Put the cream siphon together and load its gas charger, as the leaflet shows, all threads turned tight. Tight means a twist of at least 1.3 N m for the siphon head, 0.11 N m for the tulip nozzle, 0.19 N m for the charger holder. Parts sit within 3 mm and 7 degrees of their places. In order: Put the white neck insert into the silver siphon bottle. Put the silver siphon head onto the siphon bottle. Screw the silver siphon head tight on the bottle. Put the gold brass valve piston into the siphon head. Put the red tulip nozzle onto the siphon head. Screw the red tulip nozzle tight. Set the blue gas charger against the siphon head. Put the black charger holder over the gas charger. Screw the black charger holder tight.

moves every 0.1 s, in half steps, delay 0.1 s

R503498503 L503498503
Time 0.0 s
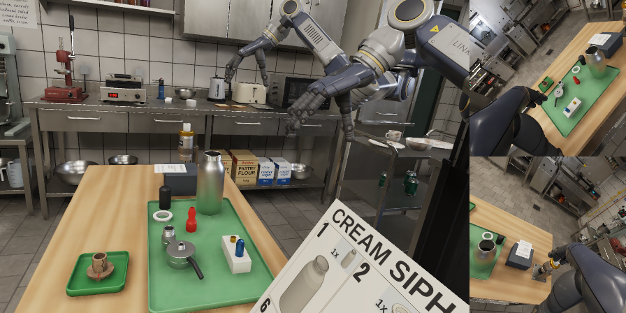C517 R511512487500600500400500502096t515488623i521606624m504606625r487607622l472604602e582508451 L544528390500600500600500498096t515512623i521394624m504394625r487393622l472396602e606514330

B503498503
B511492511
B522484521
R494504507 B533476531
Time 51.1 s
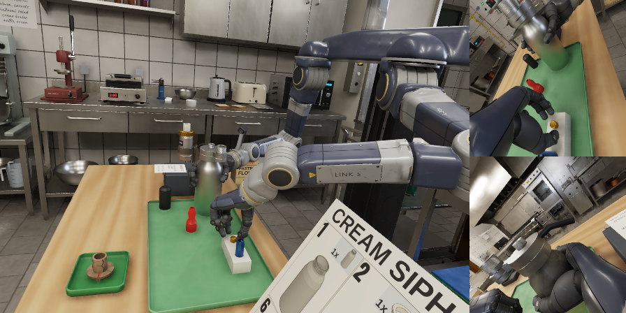C517 R489576439501518402400498499061t516512624i521593625m505584624r488589621l473596607e563574551 L507593397500600500572500431026t515473624i524432625m506433625r490460566l478461559e595527352

hold
Lt500497500i500503500m500504500
Lt500496500
Li500504500m500504500
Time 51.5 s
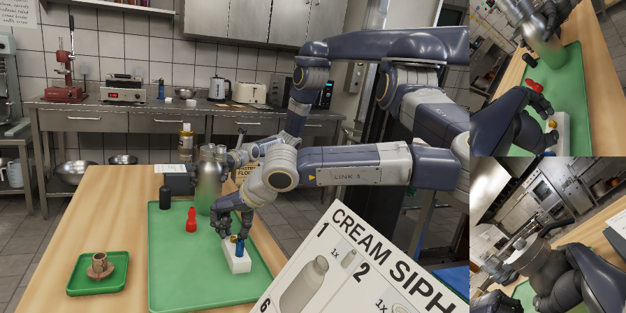C517 R489576439501518402400498499061t516512624i521593625m505584624r488589621l473596607e563574551 L507594397500600500572500431025t515473624i524433625m506434625r490460566l478461559e595527352

L501502502t500496500i500504500m500504500
Lt500496500m500504500
Lt500495500i500504500m500505500
Lt500495500i500504500m500505500
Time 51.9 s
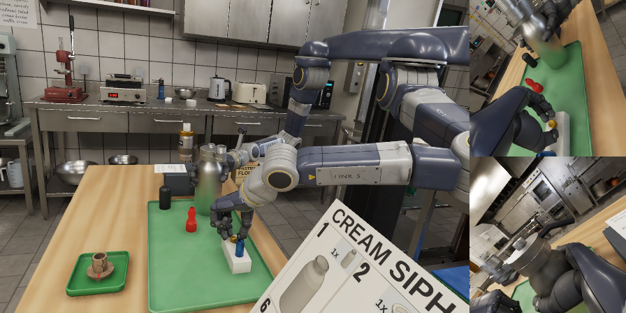C517 R489576439501518402400498499061t516512624i521593625m505584624r488589621l473596607e563574551 L507594397500600499572500431017t515471625i524438625m506439625r490460566l478461559e595527352

Lt500494499i500504500m500505500
Lt500493499i500504500m500505500
Li500504500m500505500
Lt500498500i499500500m500500499
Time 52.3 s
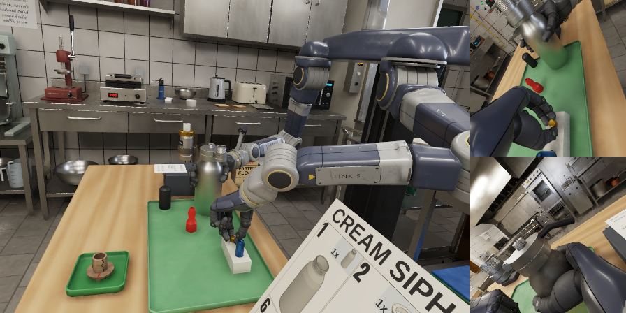C517 R489576439501518402400498499061t516512624i521593625m505584624r488589621l473596607e563574551 L507594397500600499572500431008t515467625i524443625m506446625r490460566l478461559e595527352

Lt500493498i499502499m500501499r500500499l501500499
Lt501488496i499504498m500503498r500500497l501500497
Lt501485495i499506498m500505498
Lr500500497l500500497
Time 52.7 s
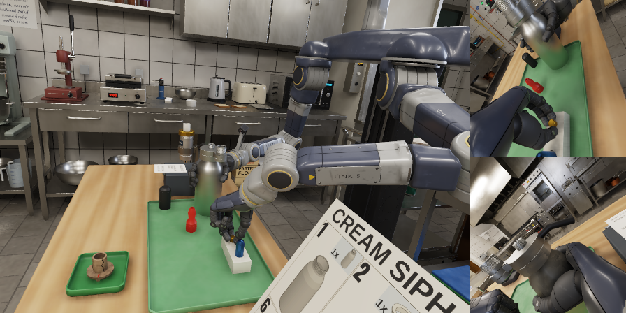C517 R489576439501518402400498499061t516512624i521593625m505584624r488589621l473596607e563574551 L507594397500600499572500431006t515466624i524443625m506447625r490460564l479461558e595527352

Li498507498m499505498r500500497
Lr500500497l500500498
Lr500500497l501499498
hold
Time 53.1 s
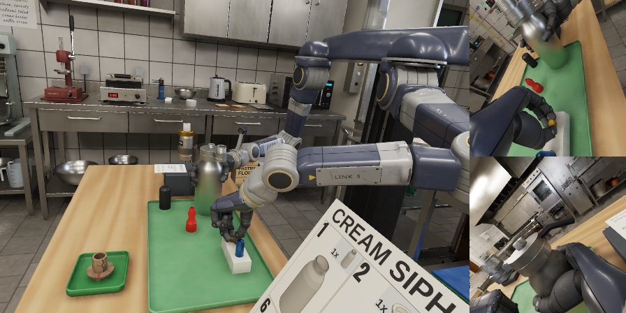C517 R489576439501518402400498499061t516512624i521593625m505584624r488589621l473596607e563574551 L507594397500600500572500431004t515465624i523443625m506449624r490460561l479461555e595527352

L501500502i499507497m500503499r500499497l500499498
L501482502
L501460504e497474492
L499436509i498508497r499499499l500499499e494460489
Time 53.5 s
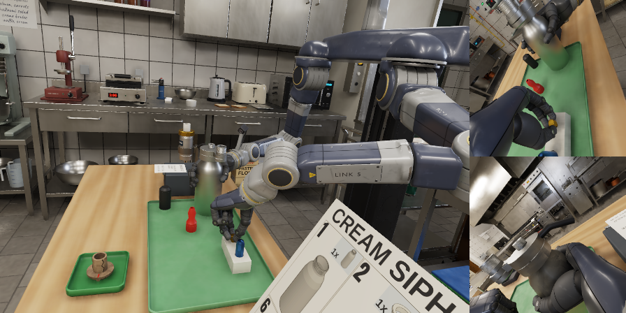C517 R489576439501518402400498499061t516512624i521593625m505584624r488589621l473596607e563574551 L507592397500600500572500431004t515465624i524443625m506449625r491459557l479459552e595527352

L497422514e492458490
L493412526e480454492
L487406541i498510497r500498499l500500499e466448495
L481406552e455446500
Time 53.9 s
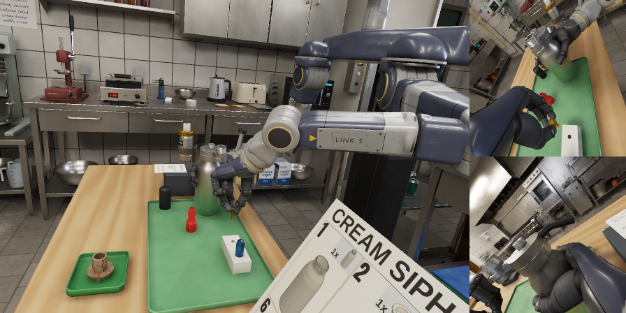C517 R489576439501518402400498499061t516512624i521593625m505584624r488589621l473596607e563575551 L505574401500600500572500431003t515464624i524443625m506449624r490458556l478458551e593517350

Re499502498 L477410560e446444503
L477416566e439446508
L477420570e436448517
Re499502498 L473424572e434448522
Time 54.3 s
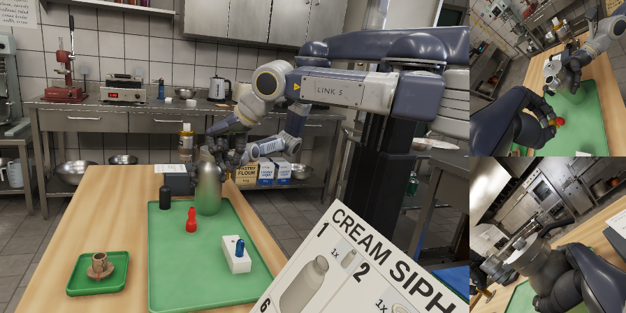C517 R489576439501518402400498499061t516512624i521593625m505584624r488589621l473596607e563575551 L500555415500600500572500431003t515464624i524443626m506449624r490457556l478458551e582505350

L471428577e428450531
L469436582e425452539
L468448586e425460545
L470472581e433472544
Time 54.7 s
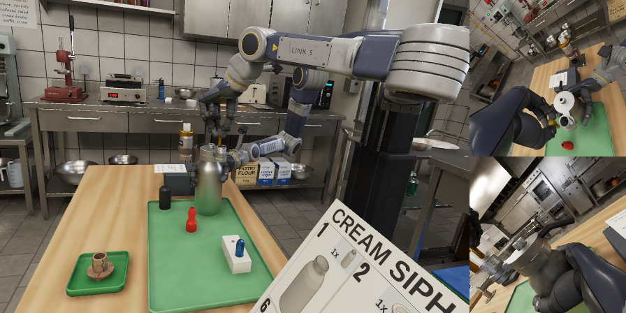C517 R489576439501518402400498499061t516512624i521593625m505584624r488589621l473596607e563575551 L493540432500600499572500431003t514464624i524443626m506449624r490457556l478458551e567494357

L474498569e442488540
L482526545e459506528
Ri498489502l500489504 L493540522e479516512
L501528508
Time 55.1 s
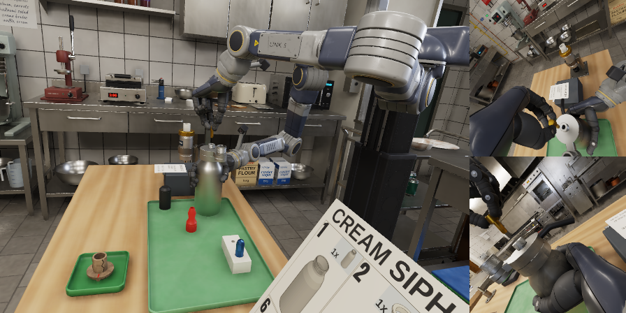C517 R489576439501518402400498498061t516512624i521593625m505584624r488589621l473596607e563575551 L488542445500600499572499431003t514464624i524443626m506449624r490457556l478458551e555490365

Rt499524497i498490501l500493502 L503510503
Ri499491501m500499500l502492503 Lt503488496i498511496m500502499
hold
L502498499502500499500
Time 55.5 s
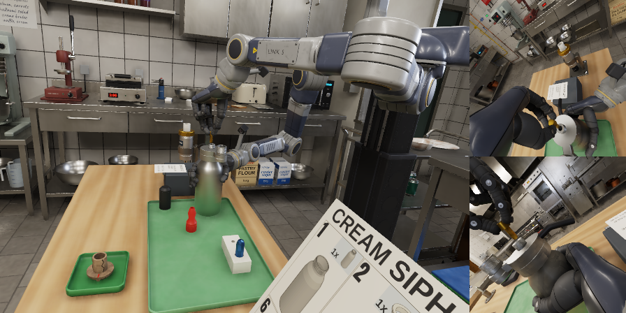C517 R489576439501518402400498499062t516511624i520593626m505584624r488588621l472597606e563575551 L487544446500600500572500431003t515464624i525443626m506449624r490457556l478458551e554492365

L503498497506500500500
L506500493511500502500
L506504493513500501500
L504506494511500502500
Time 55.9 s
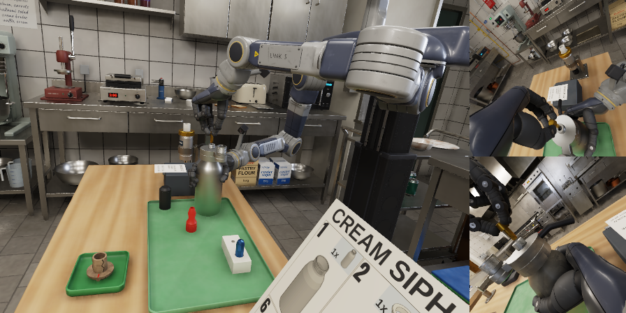C517 R489576439501518402400498499062t516512624i521593626m505584625r488588621l473597606e563575551 L488544445499600506572504431002t515464624i525444626m506449624r490457556l478458551e555494363

L503512497507500502500
L504520499
Rt498524498 L503524501
L502520499t503491498i497508497m500501500
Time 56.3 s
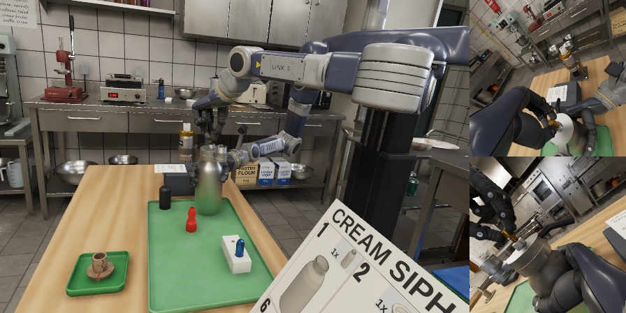C517 R489576439501518402400498499062t516512624i521593626m505584625r488588621l473597606e563575551 L488548444499599510572508431002t515464624i525444626m506449624r490457556l478458551e558499361

L503512501t501497499i499503499
Lt500501500i500499500m500499500
Lt500502500i501498500m500497500e500494500
L502500499t500503500i500497500m500496500
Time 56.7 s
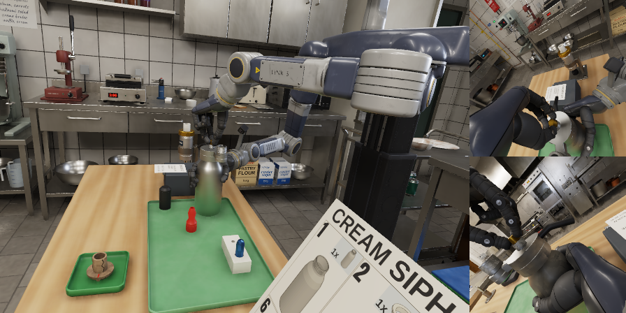C517 R489576439501518402400498499062t516511624i521593626m505584625r488588621l473597606e563575551 L488550445499599510572508431005t515466624i525442626m505449624r490457556l478458551e558501361

Lt500504500i500496500m500495501
Lt500507500i499492500m500487501r500502504l500501504
Lt500504500r500501503l500501503
Li499497500m501492500r500502506l501502505
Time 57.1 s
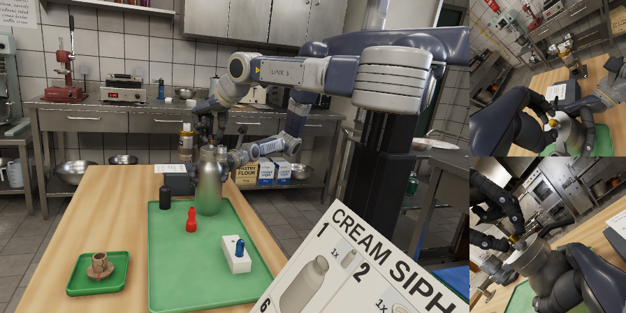C517 R489576439501518402400498498062t516511624i521593626m505584625r488588621l473597606e563575551 L488550444499599510572508431020t515472624i524435626m506439625r490458558l478459553e558500361

Lr500501504l500500503
Lr500500504l500499503
Lr500500502l500500502
Lr500500502
hold
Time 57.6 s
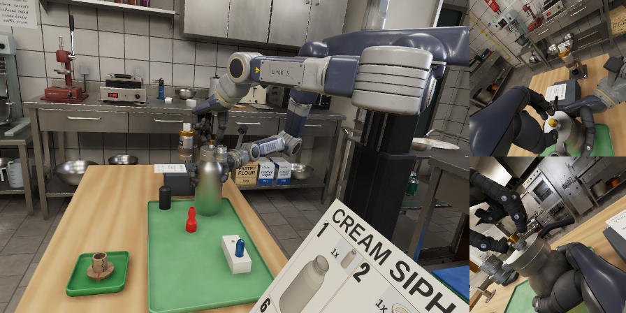C517 R489576439501518402400498498062t516511624i521593626m505584625r488588621l473597606e563575551 L488550444499599510572508431023t515472624i524434626m506434625r490459564l478460558e558500361

Lr500500502l501500501
L503496501r500501501
L501476497r500501501
Rt497525497l501490503 L498460490500498500500t500505500i500496499m500496500l500501501
L493476469497496499500t500509500i500491499m500491500
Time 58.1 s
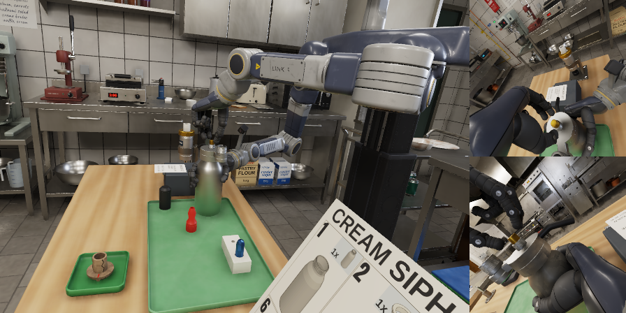C517 R489576439501518402400498498062t516511624i521593626m505584625r488588621l473597606e563575551 L488547444499599510572508431024t515472624i524434626m506434625r490460566l479460559e558499361

Rm500498500l501493503 L487508447496494500500i500492500e515504490
Ri499490501l501490504 L482542434496492500500e520518486
L479566427496490500500e520532486
Rt499523498l501492503 L481582432494490500500i500499500e517538487
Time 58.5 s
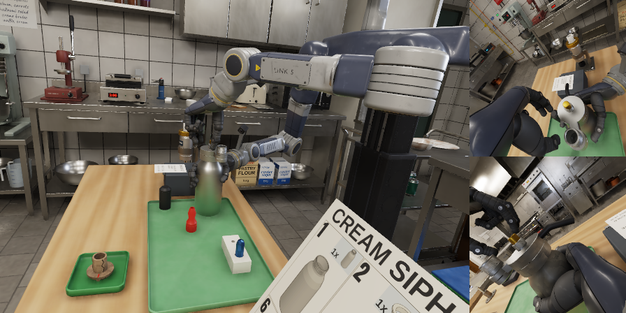C517 R489576439501518402400498499061t515512624i521593626m505584625r488588621l472597606e563575551 L485551432499600507576505435041t515481624i524425625m507425625r490460566l478461560e561500359

Rl501491503 L485588442493488498500e512540493
L487596454493488498500e506540498
L491598463494490500500e501538502
Rl501488504 L495586476494492500500
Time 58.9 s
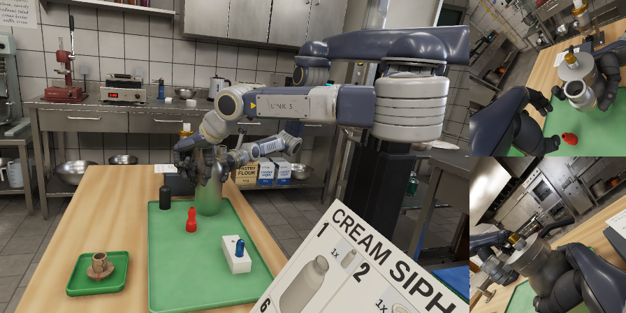C517 R490576439501518402400498499061t515512624i520592626m505584625r488588621l473596607e563574551 L481572419500600502581501441042t515481624i524425625m507425625r490460566l478461560e564509357

L498568488496494500500
L499538498
Rr499500500l501493503 L503510501
hold
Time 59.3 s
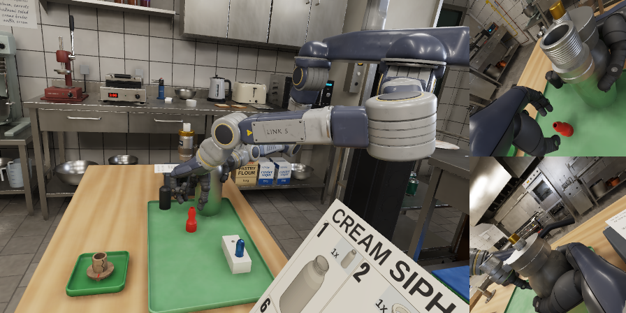C517 R489576439501518402400498499061t515511624i520592626m505583625r488588621l472596607e564575551 L480584417500600500583500444042t515481624i524425625m507425625r490460566l478461560e564515358

hold
hold
hold
L501512502
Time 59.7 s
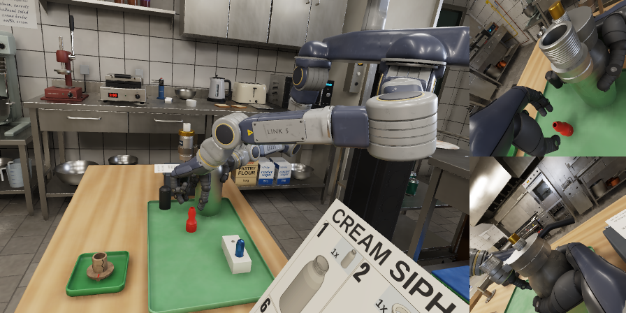C517 R489576439501518402400498499061t515511624i520592626m505583625r487589621l472597606e564575551 L480584417500600500583500444042t515481624i524425625m507425625r490460566l478461560e564515358

L499526503
L498536501
L500542500e495522508
L503544501e496522508
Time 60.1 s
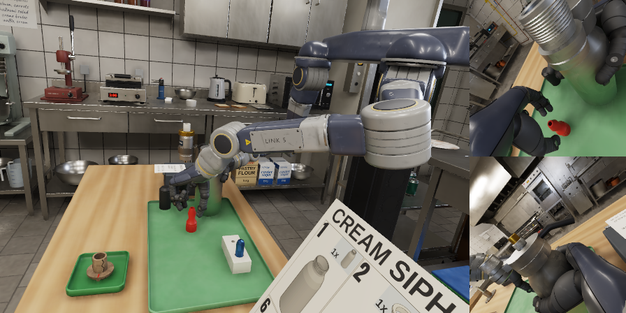C517 R489576439501518402400498498061t515511624i520592626m505583625r487589621l472597606e564575551 L480590417500600500583500444042t515481624i524425625m507425625r490460566l478461560e563519359

L503542501e496522508
L502534499
L502524499
hold
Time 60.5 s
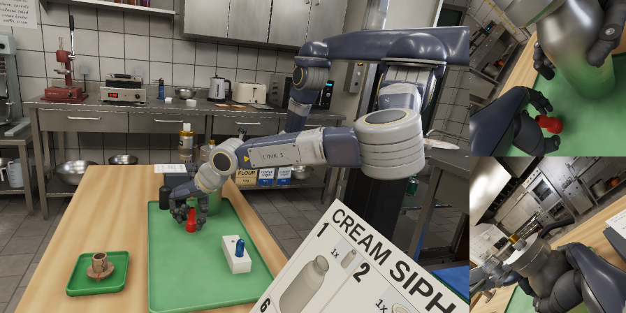C517 R489576439501518402400498498061t515511624i520592626m505583625r487589621l472597606e563575551 L480599417500600500583500444042t515481624i524425625m507425625r490460566l478461560e563523361

L501502502
hold
Rl502490503 Lt500492500i500508500m500508500
Lt500489500i500512500m500512500
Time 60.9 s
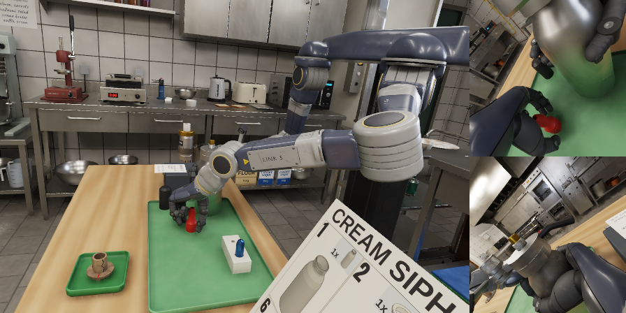C517 R489576439501518402400498498061t515511624i520592626m505583625r487589621l472597606e563575551 L480600417500600500583500444041t515481624i524425625m507425625r490460566l478461560e563524361

Ri500492501l501493503 Lt501497500i500501500m500501500
Rl501489504 Lt501488498i499505499m500505498r500500498l501500498
Lt500498500i500504500m500503500r500499500l501500500
Rl501490504 Lt500498500r500500501
